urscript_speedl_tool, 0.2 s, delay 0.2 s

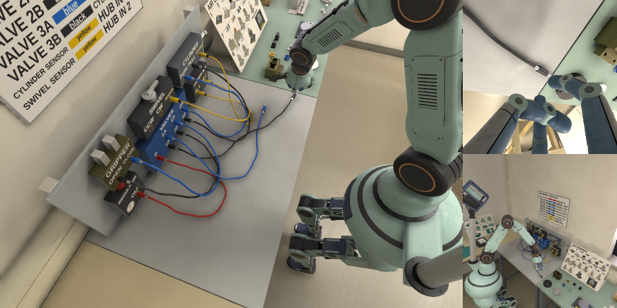R 246 711 712, 12 94 31, 34 -33 88, 31, tips 0 29 102, 18 11 147, -18 10 147. Base. Camera 787, 1 86 51, 100 -1 0

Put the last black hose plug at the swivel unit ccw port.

speedl(in_tool([-0.001, 0.002, 0.008, 0.00, 0.00, 0.00]), a=5)
rq_move(199)
set_thumb([0.000, 0.000, 0.000])
set_index([0.000, 0.000, 0.000])
set_middle([0.000, 0.000, 0.000])
set_base([0.000, 0.000, 0.00])
